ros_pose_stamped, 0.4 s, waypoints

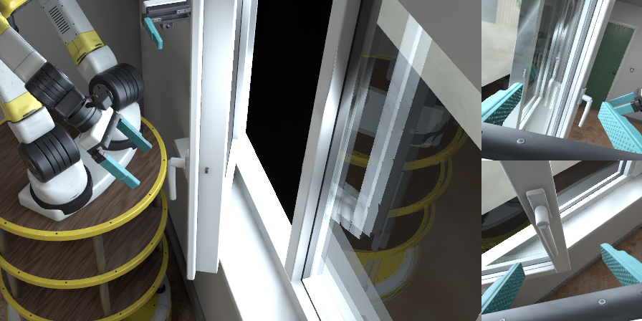R 398 -214 1267, 67 20 -72, 33 -94 4, 110. L 318 119 1376, 77 -63 -7, -63 -77 3, 110. Camera 1020 -1109 2355, -28 66 -70, 89 45 6
right_pose: {position: {x: 0.3983, y: -0.2139, z: 1.2665}, orientation: {x: -0.912, y: -0.162, z: -0.373, w: 0.046}}
right_gripper: {position: 0.1100}
left_pose: {position: {x: 0.3175, y: 0.1186, z: 1.3760}, orientation: {x: 0.692, y: -0.236, z: 0.638, w: 0.241}}
left_gripper: {position: 0.1100}

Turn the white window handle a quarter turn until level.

right_pose: {position: {x: 0.4228, y: -0.1875, z: 1.2407}, orientation: {x: -0.940, y: -0.164, z: -0.296, w: 0.051}}
left_pose: {position: {x: 0.3181, y: 0.1187, z: 1.3759}, orientation: {x: 0.692, y: -0.236, z: 0.638, w: 0.242}}
